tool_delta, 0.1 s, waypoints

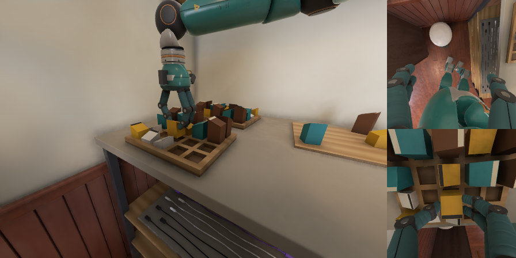R -50 107 356, 0 100 0, 82 0 -58, 33, tips 0 -25 145, 12 25 147, -12 25 146. L -235 -87 15, -1 100 1, 71 0 70, 126, tips 0 75 145, 12 -74 147, -12 -74 147. Base. Head -26 20. Camera 978, 0 34 94, 100 0 0

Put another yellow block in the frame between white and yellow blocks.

R500500502500500501485t500509498i500493499m500492498 L500500500500500500500 B500500500 E500499
